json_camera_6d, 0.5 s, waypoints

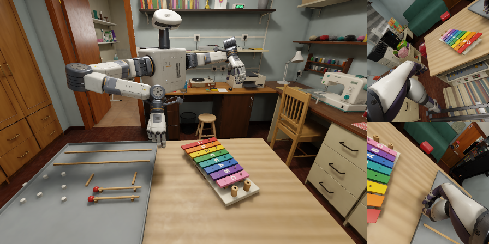R -94 98 728, 1 89 45, 7 45 -89, 6, tips 15 36 124, 24 57 126, 6 57 125, -10 43 56, -22 42 51. L 302 -258 1005, 1 89 45, -26 -43 86, 96, tips 15 12 123, 21 -106 124, 4 -106 125, -13 -107 122, -28 -104 102. Base. Camera 533, -1 -89 -45
{"right": {"position": [-0.094, 0.098, 0.728], "rotation": [0.998, -0.037, 0.056, 0.066, 0.447, -0.892], "gripper": 0.006, "thumb": [0.015, 0.036, 0.124], "index": [0.024, 0.057, 0.126], "middle": [0.006, 0.057, 0.125], "ring": [-0.010, 0.043, 0.056], "little": [-0.022, 0.042, 0.051]}, "left": {"position": [0.302, -0.258, 1.005], "rotation": [-0.965, 0.127, -0.231, -0.263, -0.434, 0.862], "gripper": 0.096, "thumb": [0.015, 0.012, 0.123], "index": [0.021, -0.106, 0.124], "middle": [0.004, -0.106, 0.125], "ring": [-0.013, -0.107, 0.122], "little": [-0.028, -0.104, 0.102]}, "base": [0.000, 0.000, 0.000]}

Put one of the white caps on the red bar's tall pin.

{"right": {"position": [0.087, 0.054, 0.822], "rotation": [0.998, -0.037, 0.056, 0.066, 0.447, -0.892], "gripper": 0.000, "thumb": [0.016, 0.047, 0.121], "index": [0.022, 0.050, 0.124], "middle": [0.006, 0.053, 0.123], "ring": [-0.011, 0.042, 0.056], "little": [-0.021, 0.042, 0.051]}, "left": {"position": [0.302, -0.258, 1.005], "rotation": [-0.965, 0.126, -0.231, -0.264, -0.433, 0.862], "gripper": 0.096, "thumb": [0.015, 0.012, 0.123], "index": [0.021, -0.106, 0.124], "middle": [0.004, -0.106, 0.125], "ring": [-0.013, -0.107, 0.122], "little": [-0.028, -0.104, 0.102]}, "base": [0.000, 0.000, 0.000]}
